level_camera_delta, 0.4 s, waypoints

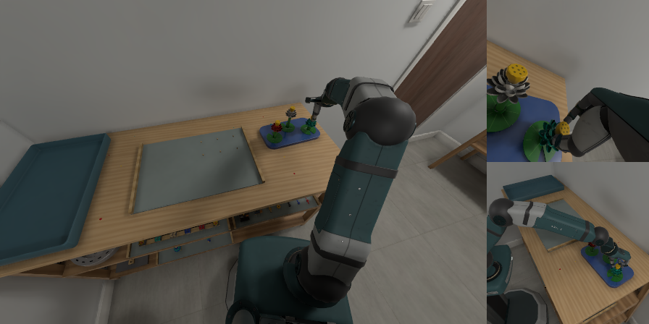R 353 511 672, 0 100 0, 27 0 96, 14, tips 17 28 124, 15 68 125, 7 45 69. Camera 615, 0 80 61, 100 0 0

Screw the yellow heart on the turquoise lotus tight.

R500500500500500500491t483507500i516493500m500500499
